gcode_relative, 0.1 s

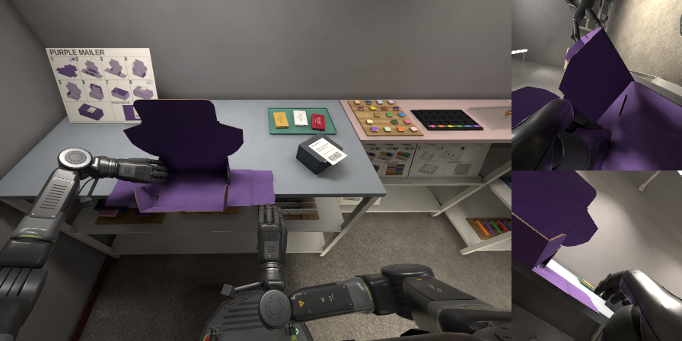R 348 -55 789, 77 -6 -64, 64 -6 77, 78, tips 15 0 124, 21 93 125, 4 93 125, -13 94 122, -27 93 108. L 537 287 800, 51 -32 -80, 32 93 -17, 0, tips 20 -45 122, 23 -57 126, 3 -54 125, -12 -53 121, -29 -52 110. Base. Head -5 47. Camera 103 -7 1340, 63 -6 -77, -8 -100 1

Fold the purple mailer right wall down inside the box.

T1 G91 G1 X0.4 Y-5.5 Z-13.3 A-0.2 B-2.1 C0.2 S86.8
T1 M100 (thumb) 0.0 -1.3 0.0
T1 M100 (index) 0.0 1.7 0.0
T1 M100 (middle) 0.0 1.2 0.0
T1 M100 (ring) 0.0 1.2 0.0
T1 M100 (little) 0.3 1.0 -0.2
